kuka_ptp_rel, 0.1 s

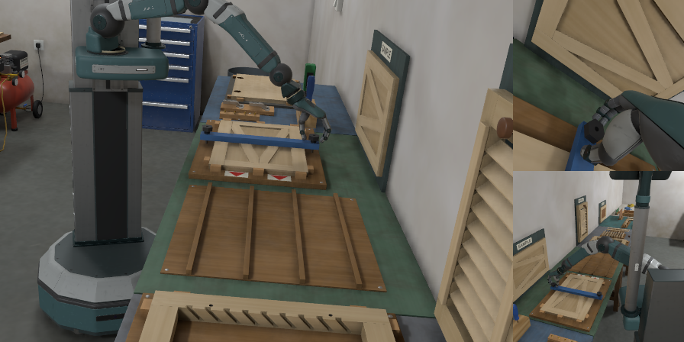R joints -58 66 66 7 2, 435 643 55, 2 8 -100, 54 84 8, 45, tips 15 17 124, 24 77 125, 6 77 125. Torso joints 692. Base. Camera 2093 -125 643, -88 31 -37, 30 95 8

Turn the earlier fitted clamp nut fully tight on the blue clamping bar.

PTP_REL {A1 -0.24, A2 0.14, A3 -0.54, A4 0.61, A5 -3.79}
GRIP(44.9)
